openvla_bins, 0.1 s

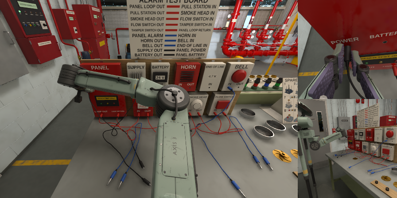R -323 -55 672, -19 10 98, 96 22 17, 12. Base. Camera 568, 0 -85 -53

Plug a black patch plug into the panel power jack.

128 128 128 128 128 128 0 128 128 128
